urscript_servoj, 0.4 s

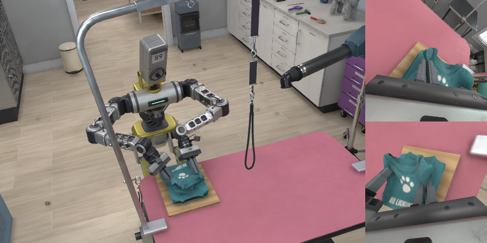R joints 98 35 -92 79 -83 60 20, 603 -111 1007, 38 40 -83, 44 -87 -21, 6. L joints 93 14 -92 88 -140 80 102, 608 21 1009, 80 7 -60, 26 -93 24, 5. Torso joints 375. Base. Camera 1815 -410 2189, -78 25 -57, 35 93 -8
servoj([1.7063, 0.6176, -1.6094, 1.3792, -1.4412, 1.0468, 0.3457]) # right
rq_move(240) # right
servoj([1.6169, 0.2529, -1.6099, 1.5409, -2.4457, 1.3980, 1.7807]) # left
rq_move(244) # left
set_torso([0.375])
set_base([0.000, 0.000, 0.0000])

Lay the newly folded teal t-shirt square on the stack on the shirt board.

servoj([1.6739, 0.5585, -1.6026, 1.2590, -1.3866, 1.0904, 0.2837]) # right
rq_move(241) # right
servoj([1.5944, 0.2364, -1.6025, 1.4664, -2.3958, 1.3651, 1.7239]) # left
rq_move(255) # left
set_base([0.000, 0.000, -0.0002])
